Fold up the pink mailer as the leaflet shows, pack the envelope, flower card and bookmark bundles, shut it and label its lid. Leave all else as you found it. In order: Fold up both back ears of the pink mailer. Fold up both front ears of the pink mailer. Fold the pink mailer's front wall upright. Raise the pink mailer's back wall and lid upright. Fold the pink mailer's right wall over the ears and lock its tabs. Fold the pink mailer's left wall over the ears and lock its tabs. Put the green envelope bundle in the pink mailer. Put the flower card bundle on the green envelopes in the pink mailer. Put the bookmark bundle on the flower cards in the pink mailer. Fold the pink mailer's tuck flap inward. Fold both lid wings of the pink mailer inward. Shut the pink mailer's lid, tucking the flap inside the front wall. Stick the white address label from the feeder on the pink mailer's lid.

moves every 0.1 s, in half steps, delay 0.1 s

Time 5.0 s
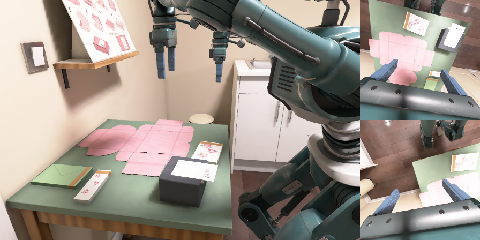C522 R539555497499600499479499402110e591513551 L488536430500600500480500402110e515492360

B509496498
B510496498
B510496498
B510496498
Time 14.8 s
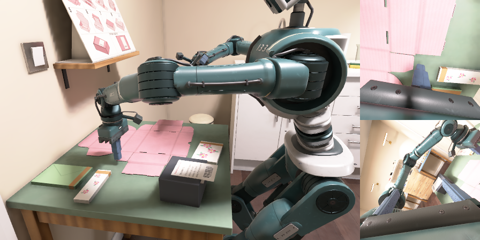C522 R504542455470508405448582524110e571526562 L443606421501600498474498403000e488528367

R390530549460570403500
R401540557459570405500
R417550563459572407500e487510497
R434558567460572411500
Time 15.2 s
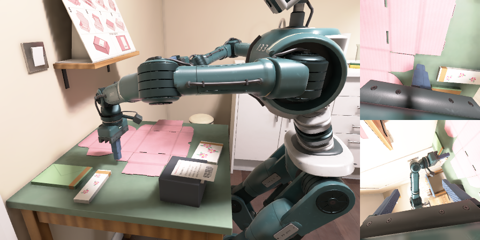C522 R482550466433519428526597501110e568529562 L443606421501600498474499403000e488528367

R453564569459570415500
R473574566459570417500
R494574561465568422500
R513574554470568425500
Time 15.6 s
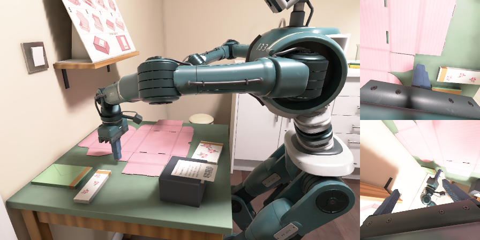C522 R473564481424548457564557449110e565531561 L443606421501600498474498403000e488528367

R528568549475564430500
R541566543478562435500
R552556537483560440500e488508495
R559548531488556443500e488512495
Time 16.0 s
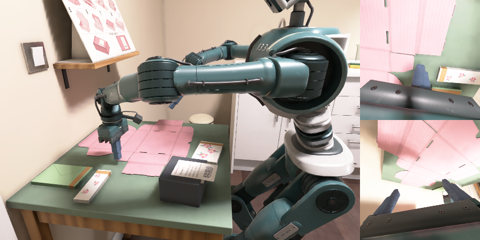C522 R481579491441578479548513413110e562532560 L443606421501600498474499403000e488528367

R562540526491552447500e491510496
R561532522496546451500e488508495
R560522518499540455500e488506495
R557516515501536461500e493506498
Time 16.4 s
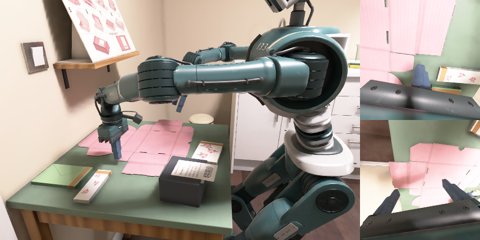C522 R494587496469595491513495401110e560534558 L443606421501600498474499403000e488528367

R553510514502530467500e493502496
R544504510504524472500e496504499
R535502508505520476500
R528502506504516483500
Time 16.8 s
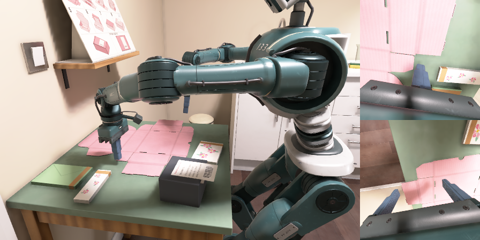C522 R505589499491600497490496401110e559535558 L443606421501600498474499403000e488528367

R522500505503512487500
R513498503502506491500
R506500501
hold
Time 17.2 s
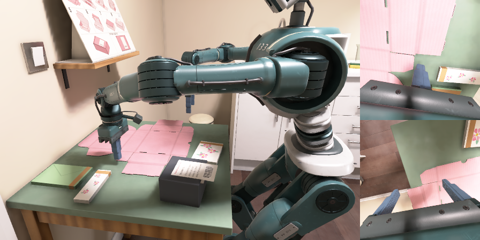C522 R509589500500600499482499402110e558535557 L443606421501600498474499403000e488528367

hold
R491502504500500500495
R479506507500500500482
R463510509500498500500
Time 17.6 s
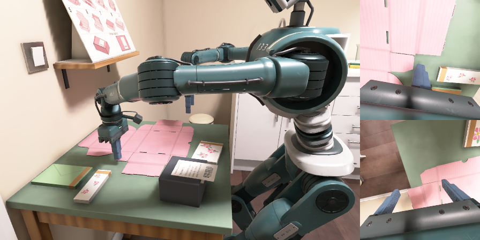C522 R508589500500600499482499402103e557535557 L443606421501600498474499403000e488528367

R449514512500496500478
R444516514
R442518516500498502479
R440518517500498502500
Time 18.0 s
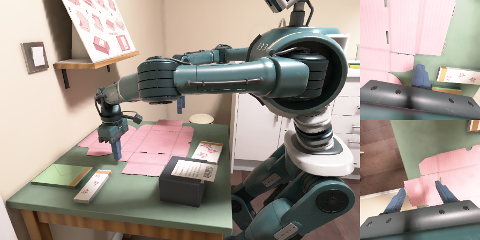C522 R497592503500600499484499401072e553536554 L443606421501600498474498403000e488528367

R440518517500496500480
R440518517
R438520517500498502480
R438520517500496502500
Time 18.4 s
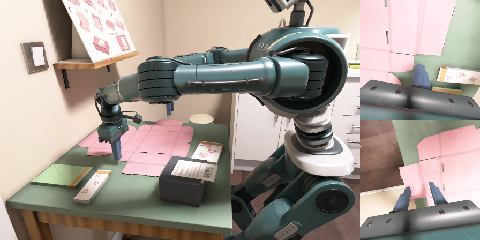C522 R484596507501600499486499401043e547538550 L443606421501600498474498403000e488528367

R440520515502496501479
R440520515
R442522516502498500483
R442524516502496500500
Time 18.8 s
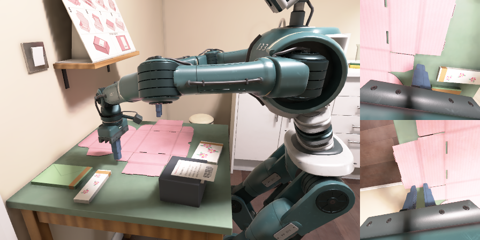C522 R471601510500600500489500401014e539541543 L443606421501600498474498403000e488528367

R446522515502496501491
R460516512
R475510506
R488506503
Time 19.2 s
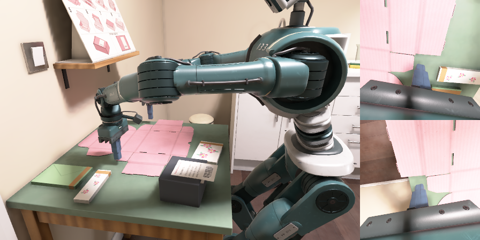C522 R461605513501600501491501400000e532542535 L443606421501600498474498403000e488528367

R496502501
hold
hold
R498514500500500498500 L500514500
R496528499e488504486 L499528502500500498500
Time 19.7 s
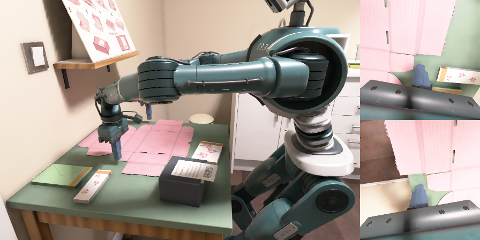C522 R460605514500600501491501400000e531543534 L443606421501600498474499403000e488528367

R497532495 L499530504
R498522490 L502522508
R499512488500500498500 L503512514
R499502486500500502500 L501504514501500504500
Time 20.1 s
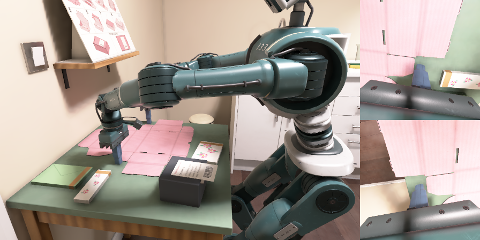C522 R459611513501600501491501400000e530544531 L443611422502600498474498403000e488532369

R497500488502498516500 L501500512506500517500
R499496496504500534500 L499496506510500533500e504472456
R499492496504500552500 L499492506514500550500
R499486494502500561500 L501488506517498560500
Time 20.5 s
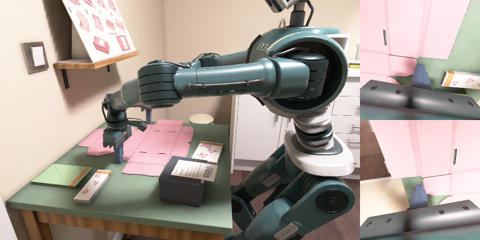C522 R458611511489599504491503400000e534544536 L443611423489599501475498403000e489529365

R502484491498516544500 L506486509516484539500
R502486491492530516500 L506486509513470513500
R498484490482520492500 L503482512515480486500
R497480486472502476500 L504478517522498470500
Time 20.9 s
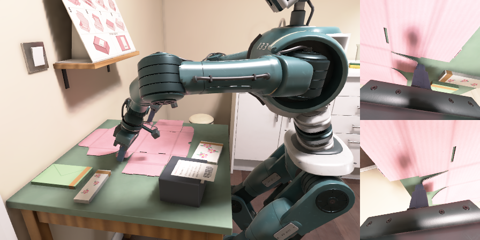C522 R459608511460591508479499402000e543546546 L443609424461592506487501401000e490525358

R494474477466492471500 L504472526526508465500
R495472470465488474500 L505472530526512463500
R493476465468488477500 L507474535523514468500
R494480460474488479500 L509480539516512473500
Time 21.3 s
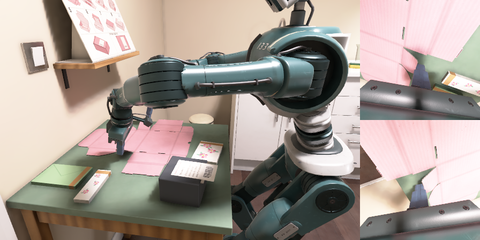C522 R458603507477596486479481404000e540544543 L444603427484596522487520403000e491527355

R494482460488488484500 L510482541505510480500
R494486460499492488500 L510486541497508488500
R494496458508496492500 L508496541491504496500e488490554
R492506457513500495500 L506506542488500501500e491490558
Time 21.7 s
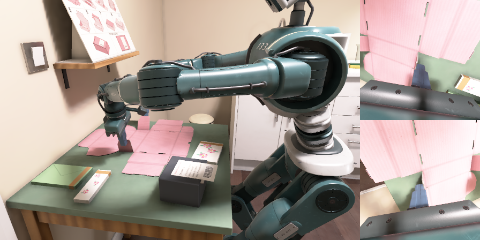C522 R457599499491596474483473405000e533544536 L446599436501596528483527405000e489529362

R492514459514500497500 L506514542486500503500e494496559
R493520463512500499500 L507520537486500503500
R494526468510500500500 L506524532490500502500
R495528472506500499500 L504528526494500501500
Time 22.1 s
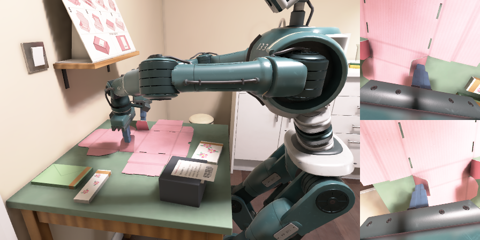C522 R455601490493598484483483403000e528543528 L448602445500598518483518403000e488528375

R497528480 L503528520496500501500
R499526488 L503526514
R498522492e496502493 L502522508
R499518496 L501518504
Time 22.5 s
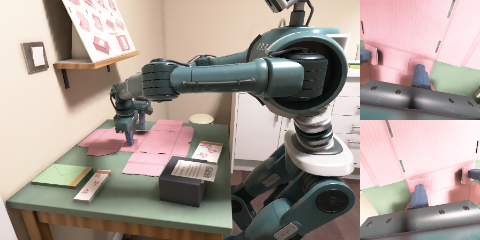C522 R455607485494599486483485403000e526546524 L448607450499599515483514403000e488531381

R505498503502500500500 L503498495498500500500
R514476509506500499500 L511476487496500501500
R537458518508500500500 L528460471492500502500
R560452527510500500500 L546452454488500503500e500448451
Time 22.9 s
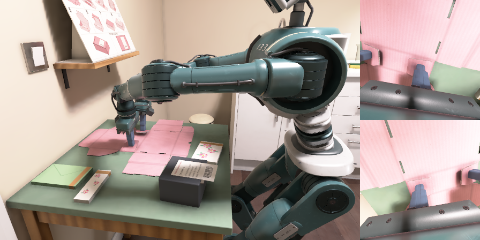C522 R456607485494599488483488402000e526544525 L450607449499599513483513402000e488531380

R579462538512500497500 L561462438488498501500e505442437
R593480545512500497500 L572478425488500501500
R599496550510502498500 L577496418490500500500
R600506554507500496500 L576508416492500500500
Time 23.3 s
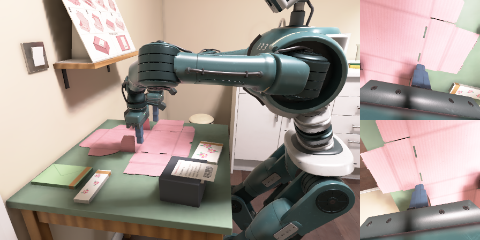C522 R472599493495600497483496402000e535540539 L462599436497600505483504402000e489520367

R595512553505500497500 L571512419
R586514547503500497500 L565512427496502499500e521492435
R570514533503496497500 L553512446496502499500e516494457
R552514518501494496500 L541514465497504497500e510498475
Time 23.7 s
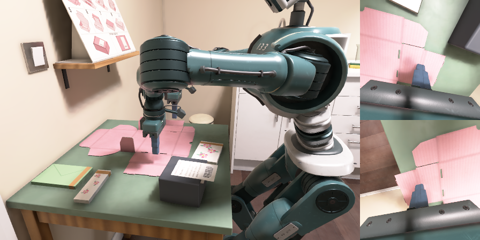C522 R493601504496600501482500402000e551540553 L478601419497600501482500402000e493517351

R536514506501494496500 L533514482497506497500
R529514501501494496500 L528514489497506497500
R527512500499494496500 L525514492499506496500
R524512498500494498500 L523512494500506498500
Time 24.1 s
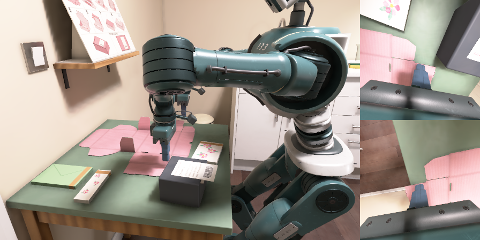C522 R502604506498600502487502401000e557540556 L486604414498600499479499402000e495517347

R518510498500494498500 L517508496500506498500
R512506499 L512506497
hold
R502502500 L502500500
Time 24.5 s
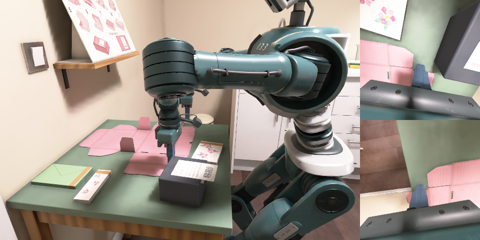C522 R506606506500600501491501400000e559541557 L490606413500600499475499403000e495519346

hold
L500500500
L500502500
R503512497500500498500 L505512503500500498500
R506524492499500496500 L510524506499500496500
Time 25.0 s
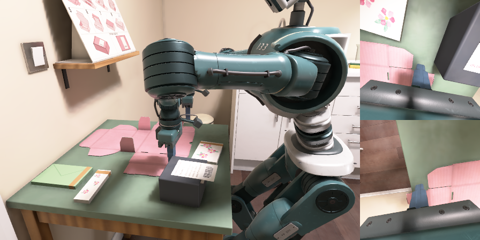C522 R506606506500600501491501400000e559541557 L490606412500600499475499403000e495519346

R504526491 L508528508
R500520490e488504493 L504522509
R499514488 L503514512
R499504486500500502500 L501504514500500502500
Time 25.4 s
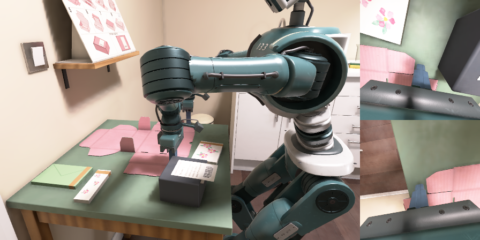C522 R507611504502600501491501400000e558543556 L491611414502600498475499403000e493522349

R499500488502500516500 L501502514506502515500
R499496494502500533500 L500498508509502531500
R497492497504498550500 L499494506514502548500
R499488494504500561500 L499490506517500560500
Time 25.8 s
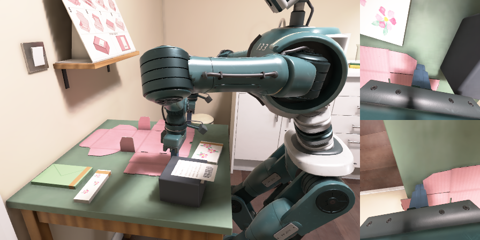C522 R507611503490599503490502401000e560543557 L492611415490599500475498403000e493521349

R500484490499514546500 L504486509517486543500e496514509
R502484489493530520500 L504484509514470515500
R499482488483522496500 L503484512516478488500
R498478484470502478500 L502478516522496470500
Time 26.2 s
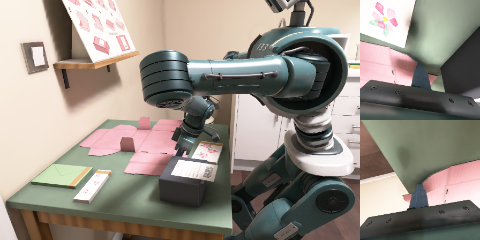C522 R507609502461591509479500402000e568545560 L492609416461592506486500401000e493524350

R496474476465492474500 L504472524525508465500
R495474470463488476500 L505472530526510465500
R493476465468488479500 L507474535523512468500
R494478460473488480500 L508476541520514473500
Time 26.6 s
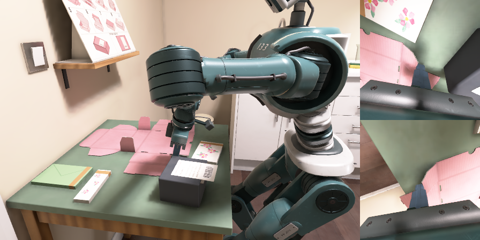C522 R506603499477596487479482404000e569541561 L493604419483596520488518402000e498521339

R493480461486490483500e464496488 L506480540509510479500
R494486460499492488500e450492481 L507486539497506488500
R494496458508496492500 L508496541491504496500
R492504459511498495500 L508504543488502501500e472486573
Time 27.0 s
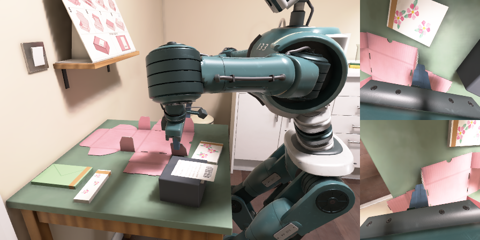C522 R505599490491596475483473405000e561540558 L494599428500596528484527405000e496520343

R492512459512500499500 L508512541486500501500
R495520462512500499500 L507518537486500501500
R496526466510500498500 L506526532490500502500
R495526472508500498500 L505528528494500501500
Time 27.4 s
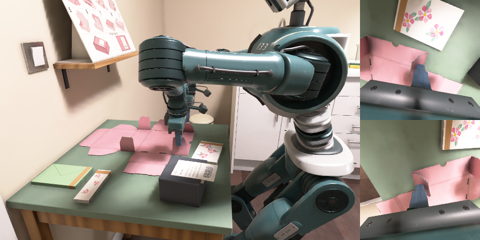C522 R504602481493598483483483403000e550542552 L496602437500598518483517403000e491518358

R495526481 L503528520
R499526486 L501526514
R498524490 L502522508
R499518494 L501518504
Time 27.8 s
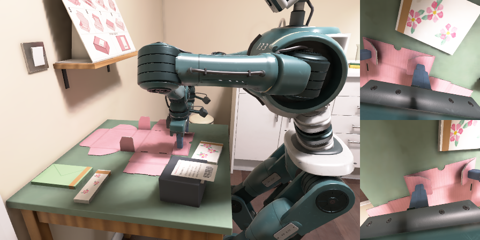C522 R503607476494599487483486402000e545545547 L496607442500599515483515403000e489522366

R500498502500500500500 L499498496498500500500
R503476512504500499510 L497474488494500501510
R504450524508496498506 L494448475490508502507e507458486
R504432532512488497513 L493430465488522503514e511448479
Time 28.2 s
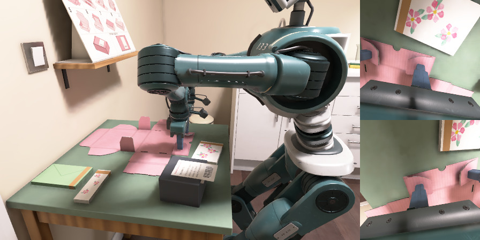C522 R503607477494599488483487402000e545545547 L496607441499599513483513402000e489521366

R500432527510472498500 L496432468488542503500e511456479
R497442513506456499520 L496444476490562500519e510468481
R495462497502446500500 L499464486494572499500e506484490
R492484483500442502518 L501482494496574501520e501496498
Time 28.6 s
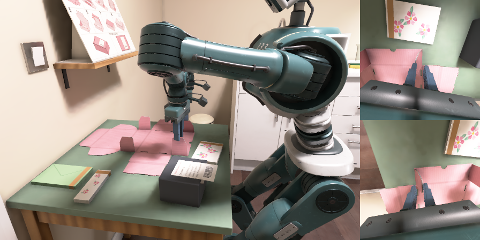C522 R503593482497600494503494400022e545537549 L495593434500600505454505411023e491512361

R490498476499442504500 L501494496499572502500e500502500
R491504471497442505518 L501502498499570502521
R491506469497442505500 L500504500498568500500
R489508472497442505518 L500504500498566500520
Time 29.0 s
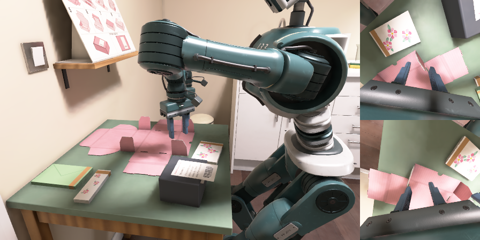C522 R501591477498600492546494411049e541536546 L496591433501600503414502448052e491512361

R491510471497444503500e481500482 L501504498499566502500e499502504
R493512471497446503518 L501506498499566502513
R492516475498452500500 L502518500499554502500
R492522477497458497518 L502534500500540500500
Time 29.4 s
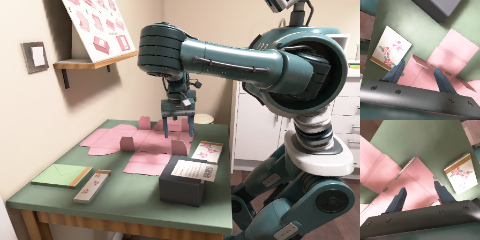C522 R499593471500599489579493439075e537537541 L496591433501600501400501496080e491513361

R495524479496464493500 L500550500500524500500
R495526481496466493517 L500560500500510500500e494526516
R495528481496468493500 L500552500e495522514
R495526481496470493508 L500536500
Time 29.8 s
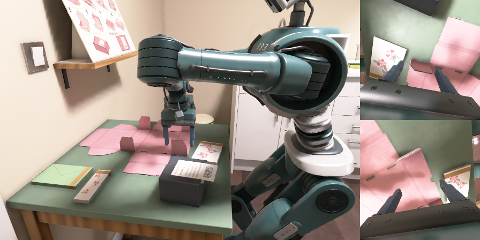C522 R498598466508599488593488465102e533540536 L496602433501600500401501517080e489518364

R497520486499476494500 L502520500
R498514490499484496500
R499508494500492498500
hold
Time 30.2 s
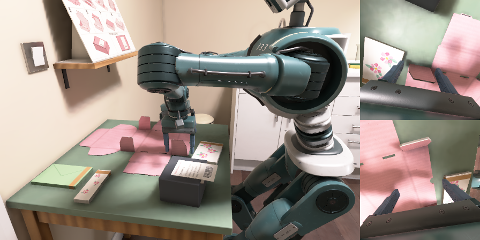C522 R497603463515598488597483482110e530543532 L496607433501600500401500517080e489521365

hold
R497516503
R495534503498500500500
R500538502
